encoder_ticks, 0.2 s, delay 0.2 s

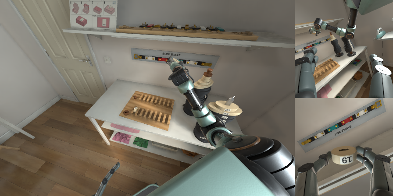R joints 21 36 116 -13 -69 -25, 635 -493 501, 82 -56 -11, 55 73 40, 57, tips 0 -36 145, 12 37 146, -12 37 147. L joints -50 6 138 -82 77 154, 201 18 308, 15 -99 5, -91 -16 -39, 126, tips 0 75 145, 12 -74 147, -12 -74 147. Torso joints 797. Base. Head -26 43. Camera 135 -36 783, 65 -32 -69, -44 -90 0
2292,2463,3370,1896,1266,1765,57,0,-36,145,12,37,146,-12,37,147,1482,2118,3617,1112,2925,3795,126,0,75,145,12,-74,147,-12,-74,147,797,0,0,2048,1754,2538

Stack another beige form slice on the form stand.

2292,2463,3371,1896,1267,1765,42,0,-13,139,12,18,143,-12,18,143,1481,2119,3617,1113,2924,3795,126,0,75,145,12,-74,147,-12,-74,147,797,-83,-17,2032,1755,2538
